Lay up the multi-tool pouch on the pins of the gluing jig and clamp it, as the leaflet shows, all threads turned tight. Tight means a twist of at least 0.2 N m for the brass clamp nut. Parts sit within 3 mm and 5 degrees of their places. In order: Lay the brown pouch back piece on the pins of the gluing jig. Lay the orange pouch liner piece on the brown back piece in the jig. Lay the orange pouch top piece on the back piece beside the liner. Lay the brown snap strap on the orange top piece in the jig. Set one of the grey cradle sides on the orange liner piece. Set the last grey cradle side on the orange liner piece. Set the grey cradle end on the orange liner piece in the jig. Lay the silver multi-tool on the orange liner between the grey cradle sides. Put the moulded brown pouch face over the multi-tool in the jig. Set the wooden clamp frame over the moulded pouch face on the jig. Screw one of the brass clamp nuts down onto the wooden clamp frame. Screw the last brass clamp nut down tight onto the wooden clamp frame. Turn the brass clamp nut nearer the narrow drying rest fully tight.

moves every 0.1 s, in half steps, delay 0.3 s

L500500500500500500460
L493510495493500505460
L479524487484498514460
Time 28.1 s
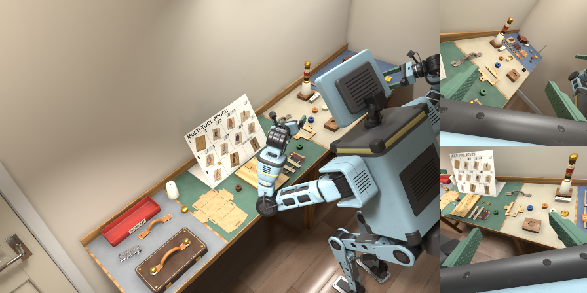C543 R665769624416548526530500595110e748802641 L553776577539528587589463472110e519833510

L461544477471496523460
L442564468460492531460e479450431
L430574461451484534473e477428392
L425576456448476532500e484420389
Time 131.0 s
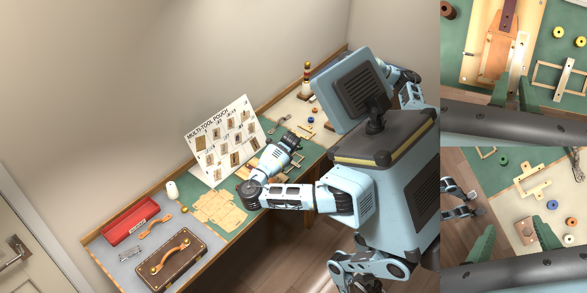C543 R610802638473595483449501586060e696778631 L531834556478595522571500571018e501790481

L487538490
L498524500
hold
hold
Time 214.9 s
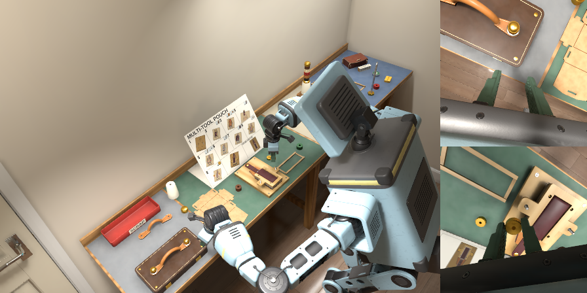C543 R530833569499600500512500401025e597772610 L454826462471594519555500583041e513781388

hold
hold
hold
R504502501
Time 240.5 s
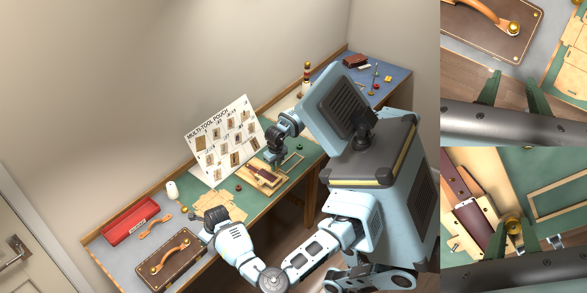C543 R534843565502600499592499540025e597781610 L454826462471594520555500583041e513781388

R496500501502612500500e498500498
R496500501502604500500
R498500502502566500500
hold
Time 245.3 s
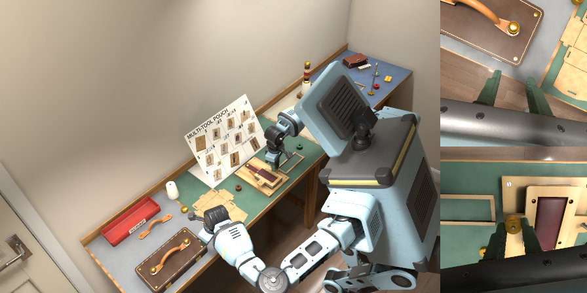C543 R533843566501600500440501420025e596778609 L454826462471594520555500583041e513781388

R499500496500610502500
R497500496500610502500e500498500
R497500496500612502500
R495500495500612502500
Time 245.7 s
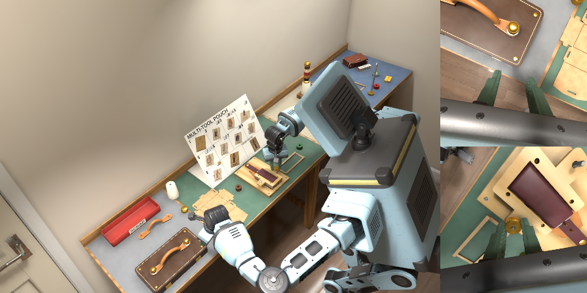C543 R534843566501600500400501501025e597779610 L454826462471594520555500583041e513781388

R495500495500610502500
R495500495502610502500
R494500497502612502500
R492500497502612502500e500500500
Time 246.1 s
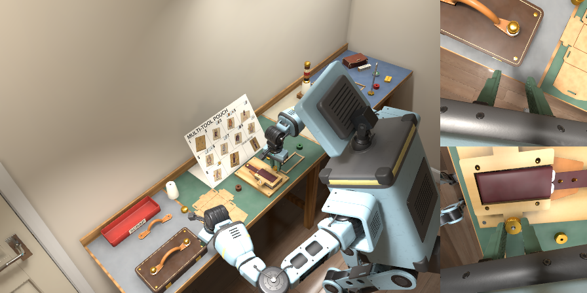C543 R534843566502600500434501575025e597779610 L454826462471594520555500583041e513781388

R492500497501612504500e500498500
R492500497501612504500
R492500499502612502500
R494500499502610502500
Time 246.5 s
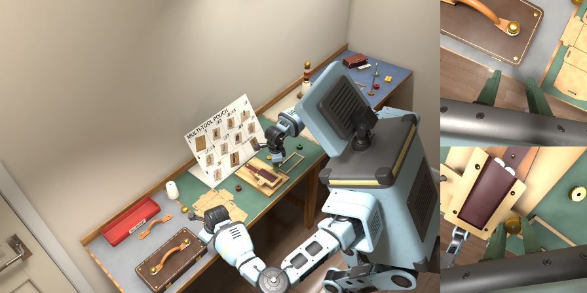C543 R534843565502600500512500599025e597780610 L454826462471594520555500583041e513781388

R494500499502610502500
R494500499502612502500e500500500
R494500501502612502500
R494500501502612502500
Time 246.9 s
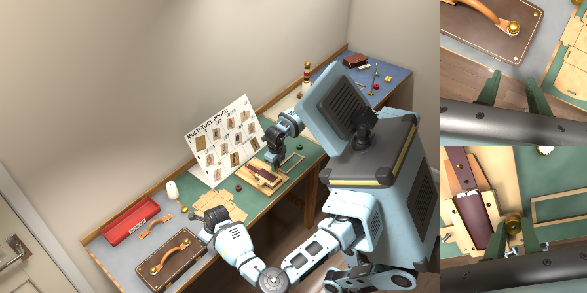C543 R534843565502600500581499558025e597781610 L454826462471594520555500583041e513781388

R496500501502612502500
R496500501502612502500
R496500499502604500500e500500500
R498500500500564500500
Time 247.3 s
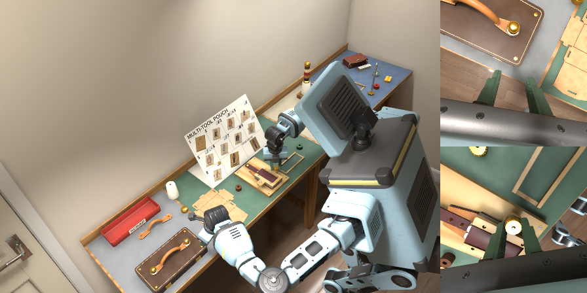C543 R533843565501600500598499478025e597782610 L454826462471594520555500583041e513781388

R498500500500522502500
hold
hold
R498500500500454500510
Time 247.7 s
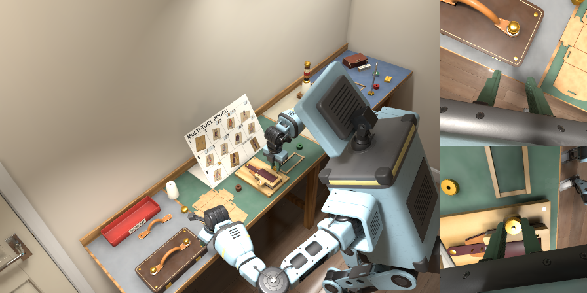C543 R533843565501600500575499434025e597782610 L454826462471594520555500583041e513781388

R498500500500408500500
R498500500500392500500
R498500502498390500500
R498500502498388500500e500490500
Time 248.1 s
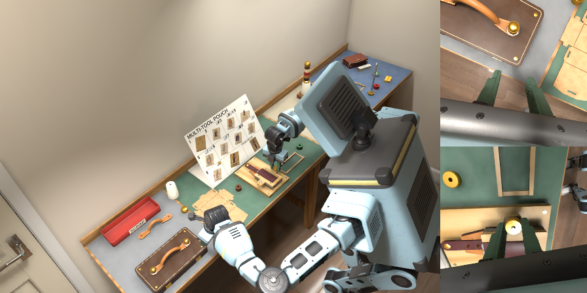C543 R533843565501600500592499462025e597782609 L454826462471594520555500583041e513781388

R496500501500388500500
R498500500500388500500
R500502500498390500500
R500500500498390500500
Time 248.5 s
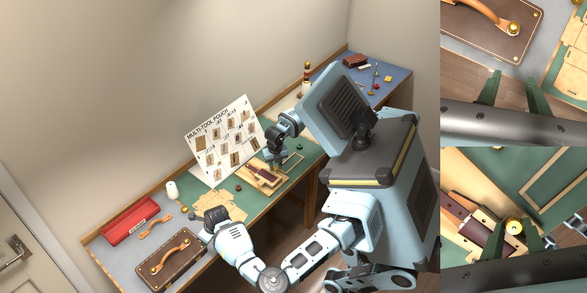C543 R533843565501600500591499542035e596781609 L454826462471594520555500583041e513780388

R500500500500390500500
R500500500500390500500e502492502
R500500500498390500500
R500500500498390500500
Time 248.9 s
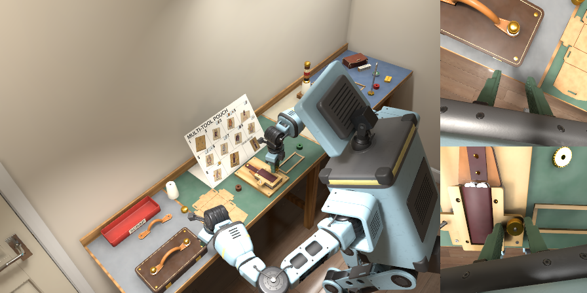C543 R533843565501600500530500595035e596781609 L454826462471594520555500583041e513781388

R500500500500390500500
R500500500500390500500
R500500500498390500500e498490500
R500500500498390500500
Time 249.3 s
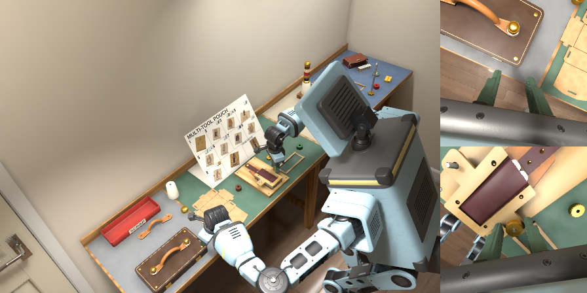C543 R533843565501600500459501591035e596780609 L454826462471594520555500583041e513781388

R500500502500390500500
R500500500500390500500
R500500500500390500500
R500500500500388500500
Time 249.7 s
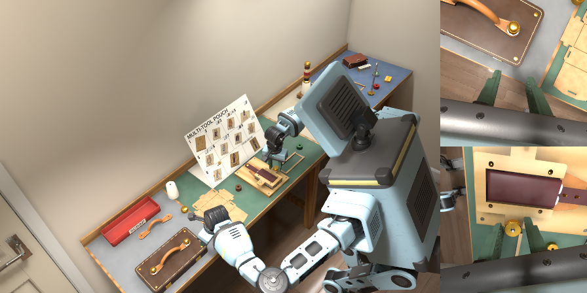C543 R533843565501600500402501521035e596778610 L454826462471594520555500583041e513781388

R500500500498390498500
R500500500498390498500e496492498
R500500500500390500500
R500498500500390500500
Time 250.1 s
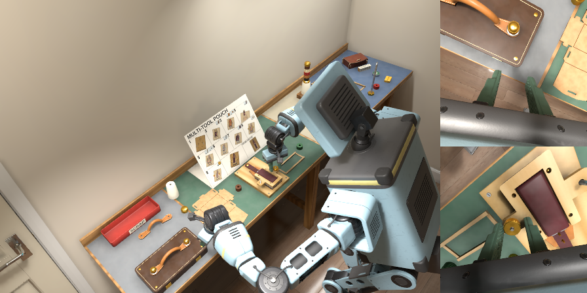C543 R533843565501600500418501442035e596778609 L454826462471594520555500583041e513781388

R502500500500398500500
R500500500498436500500
R500500500500476500500
hold
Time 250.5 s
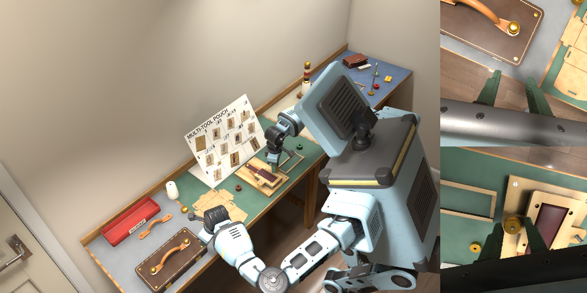C543 R533843565501600500476500403035e596777609 L454826462471594520555500583041e513781388

hold
R500500500500548500485
R500500500500592500500
R500500498500608500500e500498500
